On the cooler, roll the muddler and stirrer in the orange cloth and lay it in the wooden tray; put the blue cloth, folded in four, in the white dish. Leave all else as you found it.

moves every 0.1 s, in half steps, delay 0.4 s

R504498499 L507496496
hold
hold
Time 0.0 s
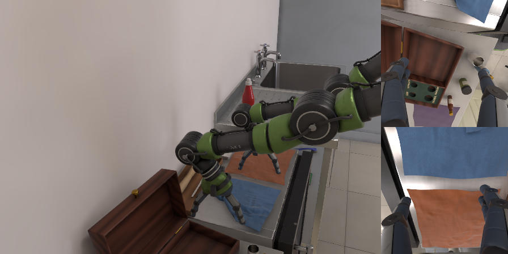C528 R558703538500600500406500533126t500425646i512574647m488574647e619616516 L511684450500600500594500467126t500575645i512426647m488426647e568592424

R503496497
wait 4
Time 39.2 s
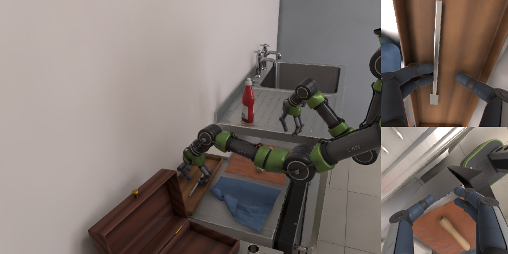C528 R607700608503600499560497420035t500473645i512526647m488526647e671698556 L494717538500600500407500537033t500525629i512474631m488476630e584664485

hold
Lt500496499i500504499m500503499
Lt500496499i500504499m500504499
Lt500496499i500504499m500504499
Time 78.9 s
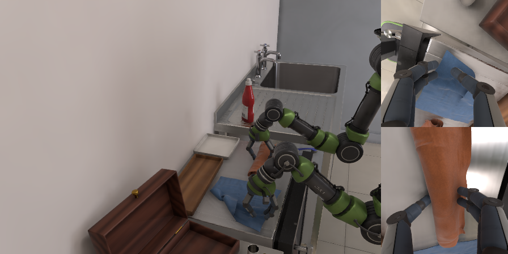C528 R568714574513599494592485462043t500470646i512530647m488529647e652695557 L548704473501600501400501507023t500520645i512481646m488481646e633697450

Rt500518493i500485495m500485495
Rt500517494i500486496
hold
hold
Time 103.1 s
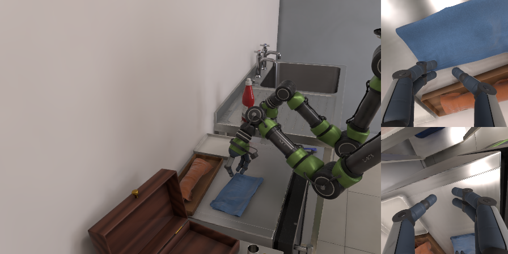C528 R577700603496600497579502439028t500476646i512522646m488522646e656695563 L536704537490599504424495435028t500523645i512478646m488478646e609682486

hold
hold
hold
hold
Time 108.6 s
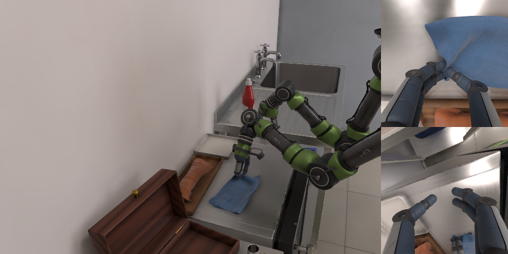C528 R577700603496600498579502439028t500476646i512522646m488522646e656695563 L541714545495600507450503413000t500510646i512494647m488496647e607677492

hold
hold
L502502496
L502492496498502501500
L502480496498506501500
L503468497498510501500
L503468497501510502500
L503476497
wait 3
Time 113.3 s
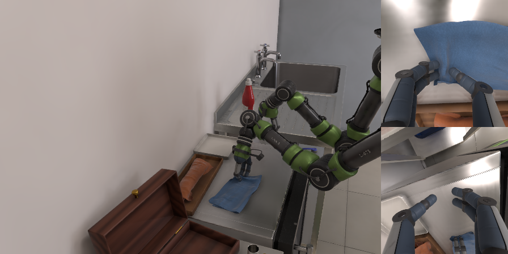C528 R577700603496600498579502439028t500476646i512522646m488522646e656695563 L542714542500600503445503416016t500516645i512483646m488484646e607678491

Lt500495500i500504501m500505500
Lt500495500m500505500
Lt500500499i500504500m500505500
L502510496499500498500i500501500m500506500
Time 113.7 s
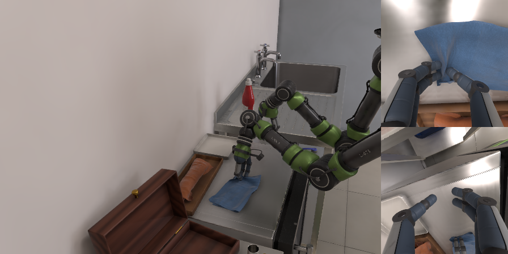C528 R577700603496600498579502439028t500476646i512522646m488522646e656695563 L542714542500600503445503416006t500511645i512487646m488489646e607678491

Lt500497499m500502499
L502510496t500492498i500503499m500503498
Lt500488496i500506498m500506497
Lt500487494i500509497m500508496
hold
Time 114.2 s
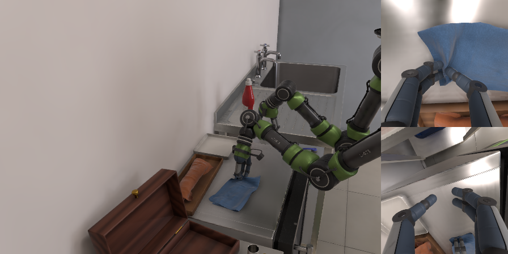C528 R577700603496600498579502439028t500476646i512522646m488522646e656695563 L542714542500600504445503416002t500510646i512490647m488493647e607678491

Li500508497
hold
hold
hold
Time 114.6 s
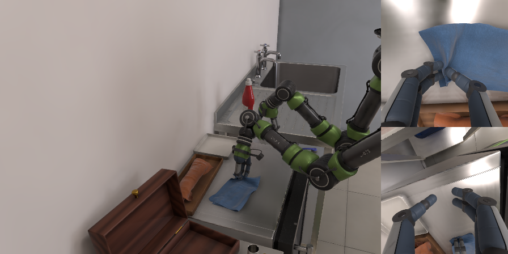C528 R577700603496600498579502439028t500476646i512522646m488522646e656695563 L542714542500600503445503416000t500508646i512490646m488493646e606678491

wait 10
L503502497500502500500
L503490497500504500500
L503476497500508500500
L500466497501512502500
L502466499501512502500
L503476497
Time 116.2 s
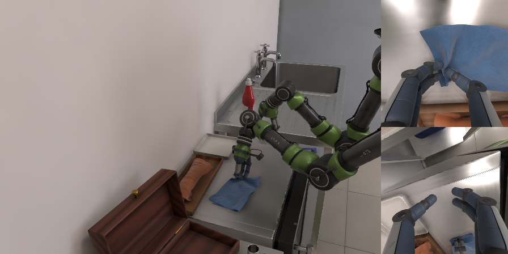C528 R577700603496600498579502439028t500476646i512522646m488522646e656695563 L542714542500600503445503416000t500508645i512490646m488493646e606678491

hold
hold
L500498497
hold
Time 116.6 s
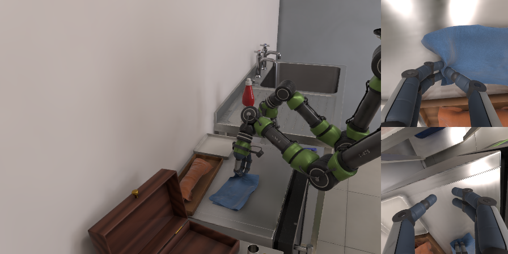C528 R577700603496600498579502439028t500476646i512522646m488522646e656695563 L542710542500600503440503420000t500507645i512491646m488493646e607678491

hold
L499496493501498507500
L498490488499494514500
L493480480500492518500
L485470470501492520500
L476460457506494516500
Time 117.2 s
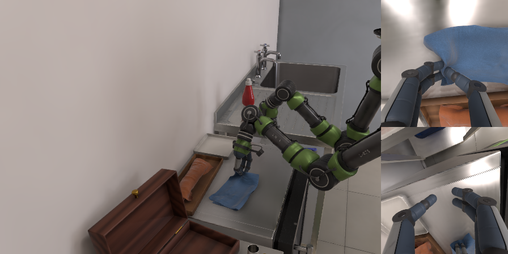C528 R577700603496600498579502439028t500476646i512522646m488522646e656695563 L542709542500600503440503420000t500507645i512491646m488493646e607678491

L470456447511496509500
L464458436515496503500
L460468429519496497500
L458486423520496493500
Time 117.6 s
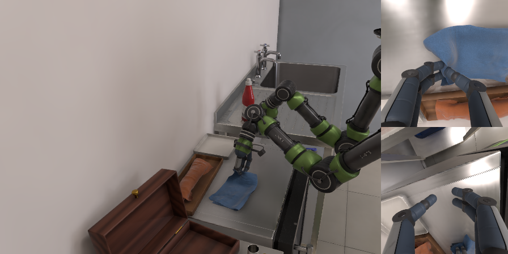C528 R577700603496600498579502439028t500476646i512522646m488522646e656695563 L540706539491600503442498418000t500507645i512491646m488493646e609680489

L456504424521498490500
L459524430517500489500
L464540436514502488500
L470548447511502488500
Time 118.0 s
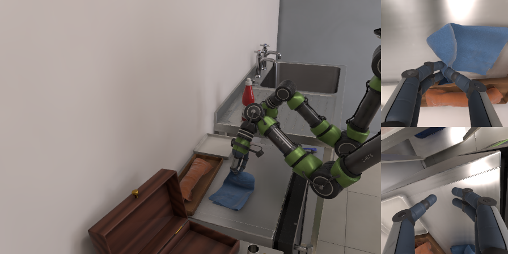C528 R577700603496600498579502439028t500476646i512522646m488522646e656695563 L535700530488599510445502417000t500507645i512491646m488493646e607682484

L476550457509502489500
L483544470507502489500
L489536478505502490500
L494522487
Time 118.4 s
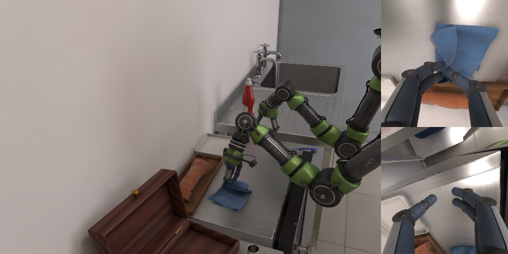C528 R577700603496600498579502439028t500476646i512522646m488522646e656695563 L528703519494598520445514417000t500507645i512491646m488493646e604683476

hold
hold
hold
Lt500490496m500508497
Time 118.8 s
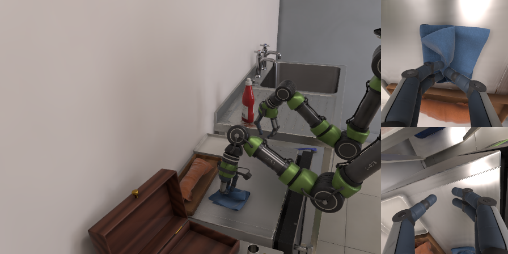C528 R577700603496600498579502439028t500476646i512522646m488522646e656695563 L524710513500597525445521419000t500507645i512491646m488493646e603684472

Lt500498498i500500499m500500499
Lt500515501i500487501m500485501
Lt500526501i500479501m500476501
Lt500525501i500478500m500476500
Lt500516500i500485500
hold
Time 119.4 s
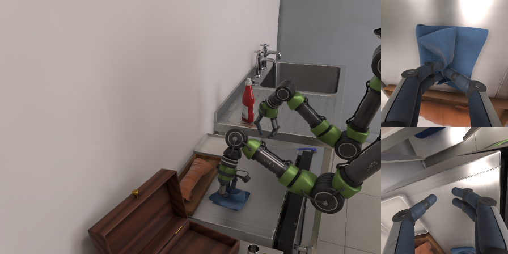C528 R577700603496600498579502439028t500476646i512522646m488522646e656695563 L524712512501597525446522419000t500507645i512490646m488493646e603684472

hold
Li500499500m500499500
L502498499498500501500
L503498500497500503500
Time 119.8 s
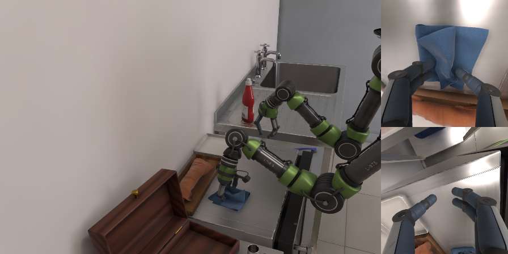C528 R577700603496600498579502439028t500476646i512522646m488522646e656695563 L524712512501597525446522419045t500532646i512470646m488470647e603684472

L505498503494500502500
L505498506493498504500
L505498506491498505500
L505498506490500506500
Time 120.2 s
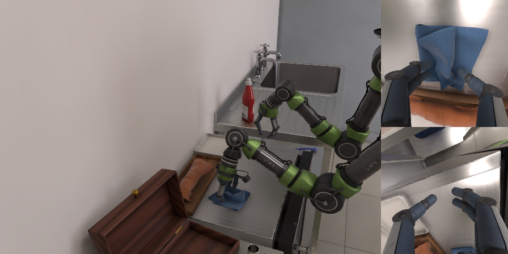C528 R577700603496600498579502439028t500476646i512522646m488522646e656695563 L524712512501597525446521419050t500534646i512467647m488467646e603684472

L507498505488500505500
L507498505490500503500
L507498505490500503500
L505498506490500503500
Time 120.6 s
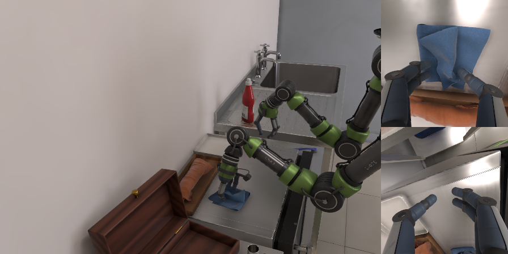C528 R577700603496600498579502439028t500476646i512522646m488522646e656695563 L524712513499598521446517418050t500534646i512467647m488467646e603684473

L505498506491500505500
hold
L504498502497500503500
hold
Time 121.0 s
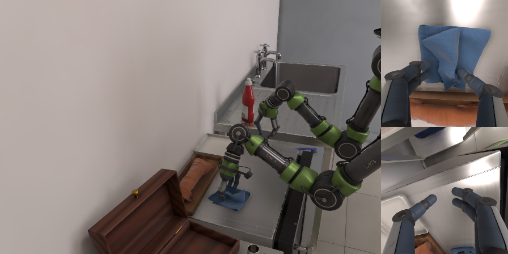C528 R577700603496600498579502439028t500476646i512522646m488522646e656695563 L525712514497599515445510417050t500534646i512467647m488467646e604684474

hold
hold
L502500493
L501500486
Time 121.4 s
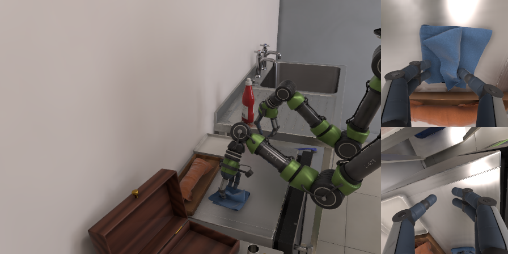C528 R577700603496600498579502439028t500476646i512522646m488522646e656695563 L526711515495599511445507417050t500534646i512467647m488467646e604684476

L500500479
L499500474
L498502470498500501500
L496502467
L494500465496498501500
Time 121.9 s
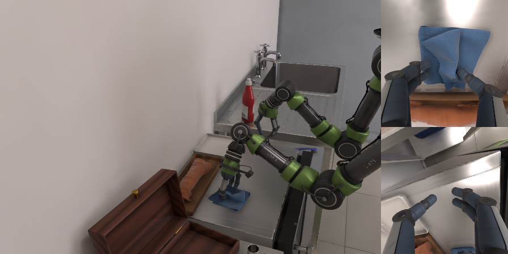C528 R577700603496600498579502439028t500476646i512522646m488522646e656695563 L526712514495599511445506417050t500534646i512467647m488467646e605684475

L493498464
L490498464496500501500
L488498461496500501500
L483498459
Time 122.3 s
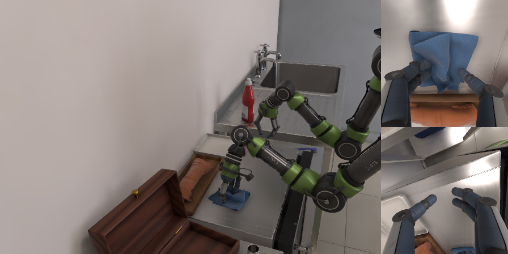C528 R577700603496600498579502439028t500476646i512522646m488522646e656695563 L525712509494599510445506417050t500534646i512467647m488467646e605685473

L482496457497500503500
L479496457497500503500
L478496456
L475498455
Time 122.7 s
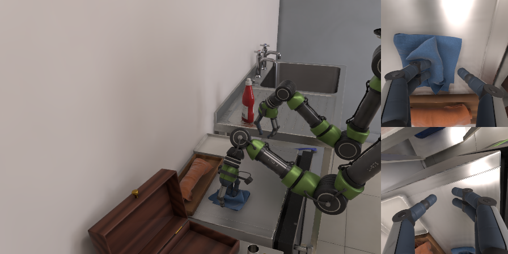C528 R577700603496600498579502439028t500476646i512522646m488522646e656695563 L523712503494599508446504416050t500534646i512467647m488467646e605686471

L474498457498500501500
L478498461
L483498467498500501500
L489498478
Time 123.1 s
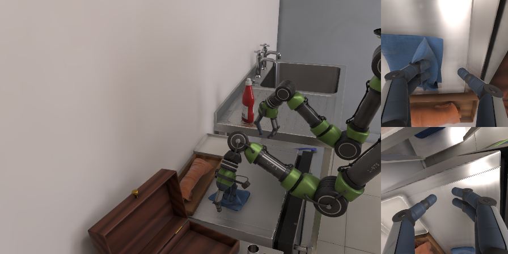C528 R577700603496600498579502439028t500476646i512522646m488522646e656695563 L519712497493600507446502416050t500534646i512467647m488467646e604686469

hold
hold
hold
hold
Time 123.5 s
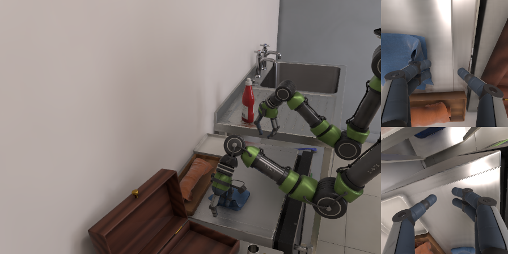C528 R577700603496600498579502439028t500476646i512522646m488522646e656695563 L516711491493600506446501416050t500534646i512467647m488467646e603686467

L503490503502500499500
L505480506506500498500
L510468518510500497500
L515464530512502495500
L520466548513502494500
L526474565513502494500
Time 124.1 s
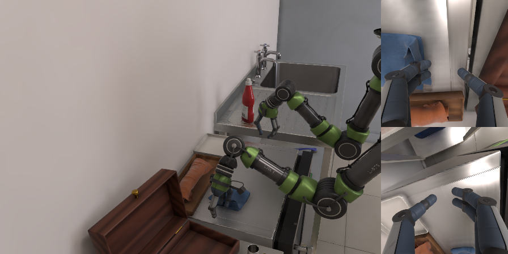C528 R577700603496600498579502439028t500476646i512522646m488522646e656695563 L515711490493600506446501416050t500534646i512467647m488467646e602685467

L529482575513500494500
L532486581513500494500
L530488582513500494500
L529492580512502495500
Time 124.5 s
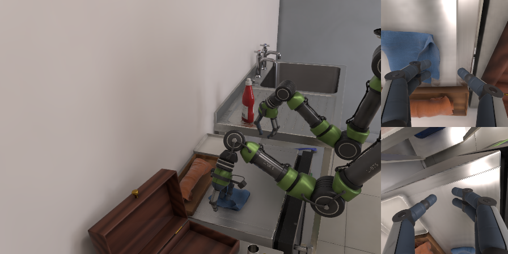C528 R577700603496600498579502439028t500476646i512522646m488522646e656695563 L517706494495599512445507417050t500534646i512467647m488467646e601684468

L526498577512502495500
L521502571510500497500
L518512558510500497500
L511520541
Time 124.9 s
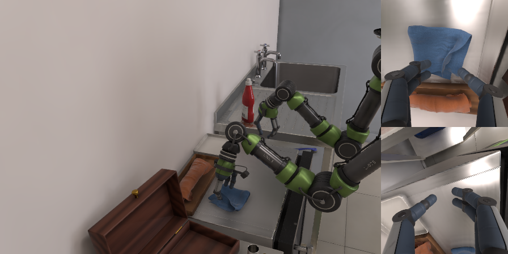C528 R577700603496600498579502439028t500476646i512522646m488522646e656695563 L522704507498598519445515418050t500534646i512467647m488467646e600683472

L507528523
L501532507
L495526491
L493518480
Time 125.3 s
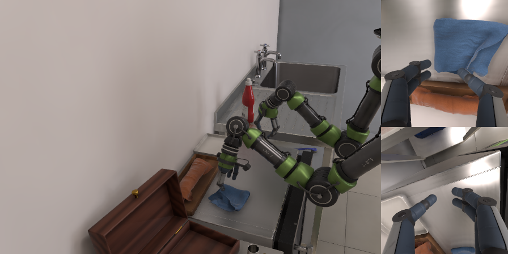C528 R577700603496600498579502439028t500476646i512522646m488522646e656695563 L525704520501597524445521419050t500534646i512467647m488467646e600681476

L489510472
L488506468
L488504468
L490502467
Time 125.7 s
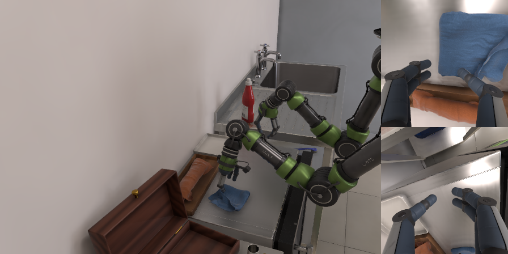C528 R577700603496600498579502439028t500476646i512522646m488522646e656695563 L525709522501597526445522419050t500534646i512467647m488467646e601682476

L496502467
L501500470
L508500472
L515498474
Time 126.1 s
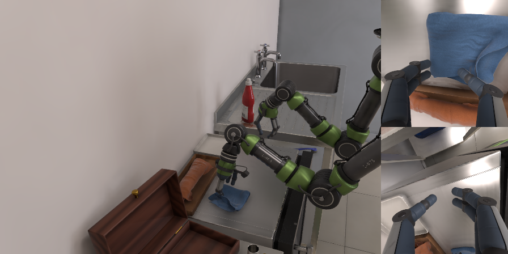C528 R577700603496600498579502439028t500476646i512522646m488522646e656695563 L523710518501597526445523419050t500534646i512467647m488467646e601683474

L519500476
L523500478
L524500479
L526498481
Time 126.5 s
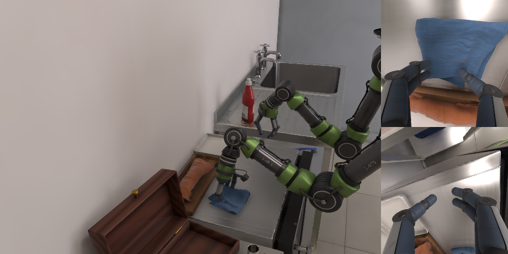C528 R577700603496600498579502439028t500476646i512522646m488522646e656695563 L523711513501597526445523419050t500534646i512467647m488467646e602684472

L527500482
L527498485
L528498487
L529498488
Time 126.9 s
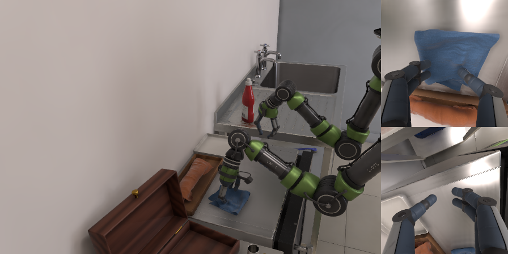C528 R577700603496600498579502439028t500476646i512522646m488522646e656695563 L526711510501597526445523419050t500534646i512467647m488467646e605686470

L528498489
L528500489
L524498488
L518498484
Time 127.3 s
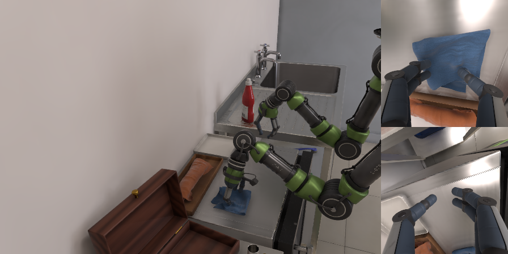C528 R577700603496600498579502439028t500476646i512522646m488522646e656695563 L530711507501597526445522419050t500534646i512467647m488467646e608688468

L510498478
L502500475
L498496473
L495492473497500500500
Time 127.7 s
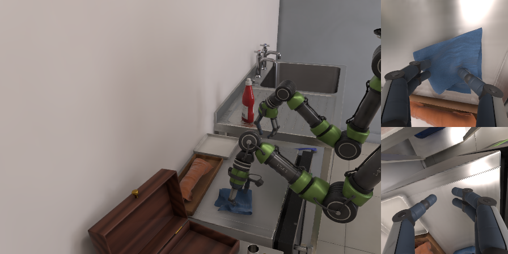C528 R577700603496600498579502439028t500476646i512522646m488522646e656695563 L534711505501597526445522419050t500534646i512467647m488467646e611690466

L492480472493500504500
L492470475488500505500
L495464478487500506500
L497466484487498506500
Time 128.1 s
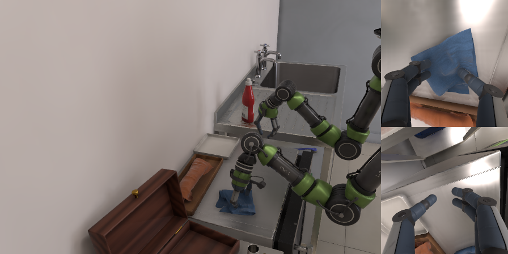C528 R577700603496600498579502439028t500476646i512522646m488522646e656695563 L535711502501597526445523419050t500534646i512467647m488467646e613691464

L499476490
L500486494
hold
hold
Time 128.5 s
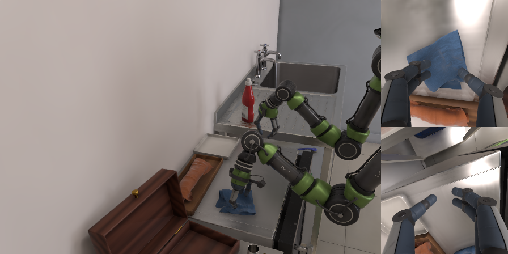C528 R577700603496600498579502439028t500476646i512522646m488522646e656695563 L534707498499598521445517418050t500534646i512467647m488467646e612690464

hold
L496502495497498500500t500496500i500504500m500504500
L489506491496496498500t500488500i500512500m500511500
L481510487493492498500t500488500i500512500m500511500
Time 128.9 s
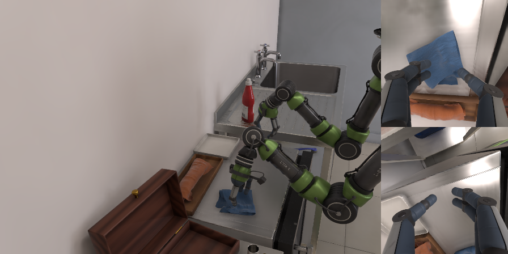C528 R577700603496600498579502439028t500476646i512522646m488522646e656695563 L534704497497598517445513417050t500534646i512467647m488467646e611690465

L477512485490490498500t500498500i500502500m500501500
L476512484489488496500t500490497i500508498m500508498
L474514482489488496500t500499500i500501500m500501500
L474514482490488498500t500490498i500508499m500507499
L476514484492490499500t500501501i500501501m500500501
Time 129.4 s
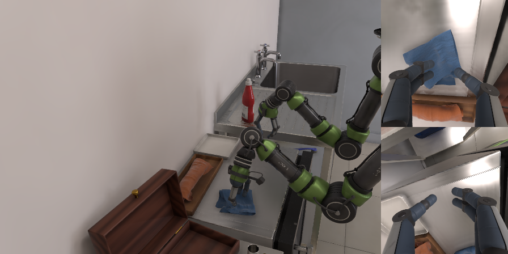C528 R577700603496600498579502439028t500476646i512522646m488522646e656695563 L532705495498599515447512416033t500525646i512475647m488474646e610689466

L484516487492492499500t500497499i500503499m500502500
L491518492t500503501i500499501m500500501
L496520495
L499520498500498500500
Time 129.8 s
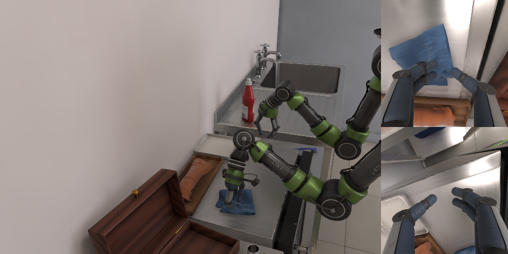C528 R577700603496600498579502439028t500476646i512522646m488522646e656695563 L528707493499600509453508412024t500520645i512479646m488478646e606687467

L502518499
L502514499
hold
hold
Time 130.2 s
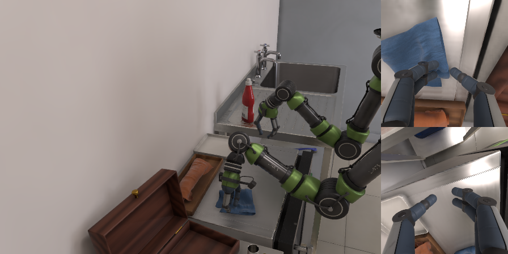C528 R577700603496600498579502439028t500476646i512522646m488522646e656695563 L525711491499600506456505410023t500520645i512481647m488479646e605686467

hold
hold
Lt500496500i500506500m500505500
hold
